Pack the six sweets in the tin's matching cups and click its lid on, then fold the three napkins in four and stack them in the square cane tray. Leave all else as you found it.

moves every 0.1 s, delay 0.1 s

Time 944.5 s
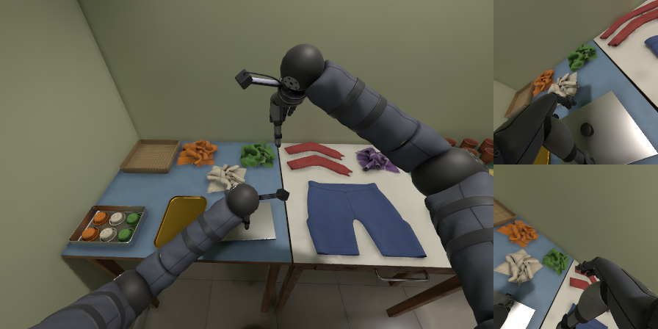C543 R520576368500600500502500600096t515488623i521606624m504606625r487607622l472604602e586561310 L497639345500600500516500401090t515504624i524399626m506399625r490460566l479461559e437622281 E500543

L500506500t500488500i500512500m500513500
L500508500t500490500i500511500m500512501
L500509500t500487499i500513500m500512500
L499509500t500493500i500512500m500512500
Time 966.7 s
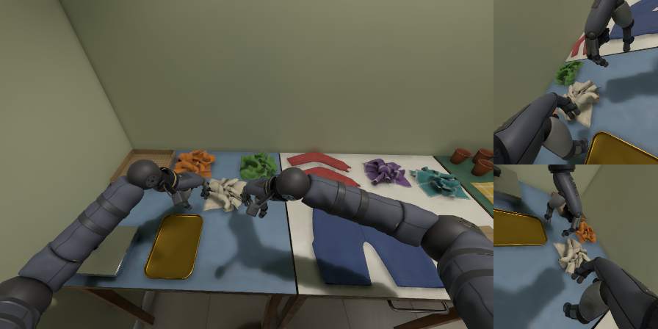C543 R506632341500600499437501578045t515517624i524577625m506577625r490540566l478539559e596590294 L458634351500600499434499424045t515483624i524424625m506423625r490459566l479461559e394607274 E500543

hold
hold
hold
hold
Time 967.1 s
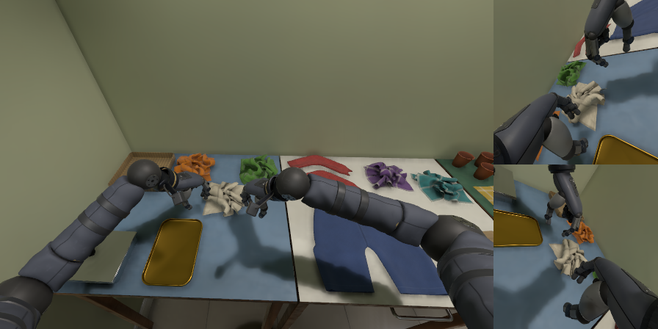C543 R506631343500600500437500578045t515517624i524577625m506577625r490540566l478539559e596591296 L458634352500600500434500425045t515483624i524424625m506423625r490459566l479461559e394608275 E500543

hold
hold
hold
hold
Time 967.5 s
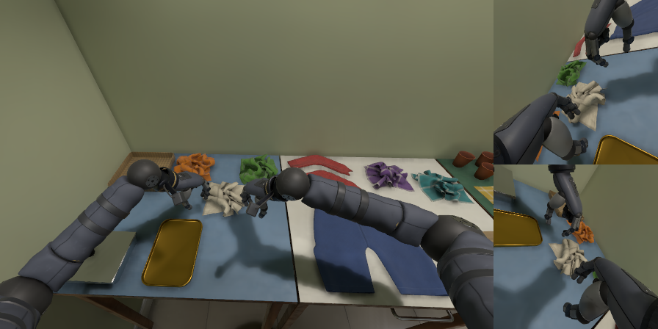C543 R506631342500600500437500578045t515517624i524577625m506577625r490540566l478539559e596591295 L458634351500600500434500424045t515483624i524424625m506423625r490459566l479461559e395608274 E500543

hold
L501502501t500496501i500504501m500504500
L502503501m500505500
L503505502t500496500i500505500m500505500
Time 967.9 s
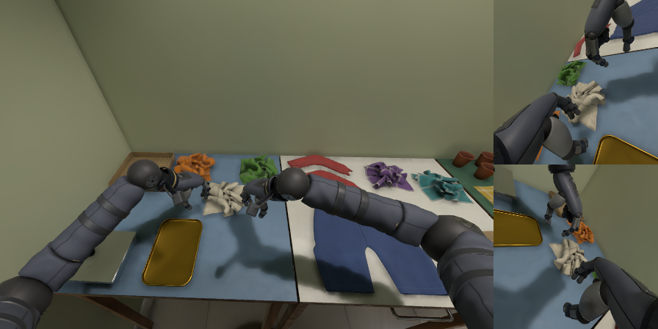C543 R506631342500600500437500578045t515517624i524577625m506577625r490540566l478539559e596590295 L459634351500600500434500424042t515482624i524425626m506425625r490459566l479461559e395608274 E500543

L504508503t500497499i499503499
L505511504501500499500t500492499i499505499m500504499r500500499l500500498
L506512505t500499500i499500500m501500500r500500501l500501500
L506512505i500499500m500499500
